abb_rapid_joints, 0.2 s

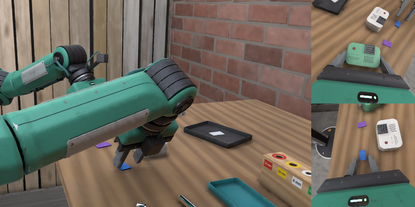R joints 56 43 -48 77 -83 95 -79, 644 -272 878, -16 55 -82, 96 29 0, 34. L joints 44 19 -47 100 -133 72 0, 644 -20 872, 40 -55 -74, -81 -58 -1, 96. Torso joints 593. Camera 491 -905 1171, 30 92 -26, 95 -30 4
T_ROB_R: MoveAbsJ [56.1,42.6,-47.8,76.9,-83.1,94.8,-79.5], vmax, fine, tool0;
T_ROB_R: g_MoveTo 34.0;
T_ROB_L: MoveAbsJ [43.9,18.6,-47.1,99.8,-133.3,71.9,-0.4], vmax, fine, tool0;
T_ROB_L: g_MoveTo 95.7;
Set_torso [593.0];

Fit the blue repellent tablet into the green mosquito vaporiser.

T_ROB_R: MoveAbsJ [55.7,42.5,-47.9,77.2,-83.2,94.5,-79.3], vmax, fine, tool0;
T_ROB_L: MoveAbsJ [43.8,18.5,-47.2,99.7,-133.4,71.8,-0.4], vmax, fine, tool0;
T_ROB_L: g_MoveTo 85.7;
